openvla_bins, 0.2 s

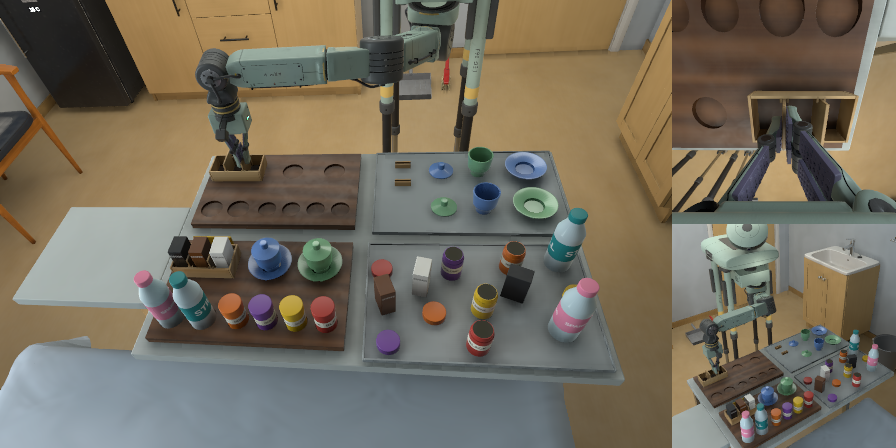R -237 -171 1145, 10 65 75, -99 -1 14, 3. Base. Camera 804, -10 -65 -76

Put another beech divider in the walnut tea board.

128 128 128 128 127 127 0 128 128 128
